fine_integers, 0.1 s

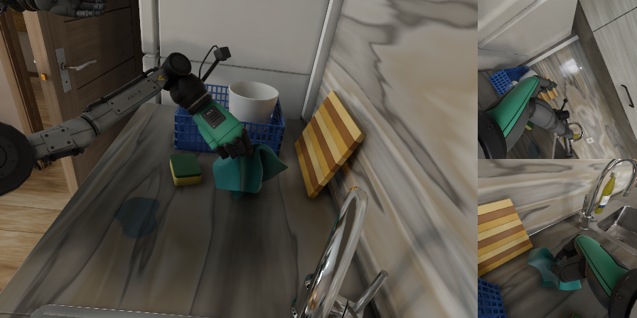R 658 -389 119, 57 -10 -81, -19 -98 -1, 0, tips 17 40 123, 17 55 124, 6 45 63, -10 43 56, -22 42 51. L 509 67 368, -6 -98 17, -99 8 8, 96, tips 15 12 123, 21 -106 124, 4 -106 125, -13 -107 122, -28 -104 102. Camera 232 -758 462, 62 56 -55, 72 -69 11
65784,-38919,11930,29376,-2830,9426,0,1743,3956,12287,1662,5472,12379,631,4469,6263,-1046,4266,5602,-2213,4187,5130,50879,6729,36782,10686,-10569,11743,9600,1505,1196,12310,2111,-10563,12425,398,-10617,12531,-1257,-10692,12153,-2812,-10439,10221

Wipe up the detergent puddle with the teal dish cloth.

65817,-38954,11869,29381,-2845,9411,0,1858,6335,11191,2125,3116,11215,623,4459,6310,-1065,4284,5572,-2162,4145,5203,50901,6715,36766,10692,-10569,11739,9600,1504,1195,12310,2112,-10563,12425,398,-10616,12531,-1257,-10692,12153,-2813,-10439,10221
